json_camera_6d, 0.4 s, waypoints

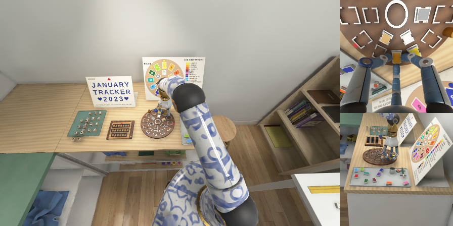R -27 -7 872, 0 57 82, -37 -76 53, 22, tips 0 -20 147, 18 10 146, -15 8 145. Base. Camera 745, 0 -57 -82
{"arm": {"position": [-0.027, -0.007, 0.872], "rotation": [-0.929, 0.307, -0.209, -0.371, -0.762, 0.530], "gripper": 0.022, "thumb": [0.000, -0.020, 0.147], "index": [0.018, 0.010, 0.146], "middle": [-0.015, 0.008, 0.145]}, "base": [0.000, 0.000, 0.000]}

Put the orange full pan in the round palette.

{"arm": {"position": [-0.010, -0.019, 0.855], "rotation": [-0.911, 0.340, -0.232, -0.412, -0.749, 0.520], "gripper": 0.028, "thumb": [0.000, -0.022, 0.147], "index": [0.020, 0.011, 0.147], "middle": [-0.019, 0.011, 0.146]}, "base": [0.000, 0.000, 0.000]}
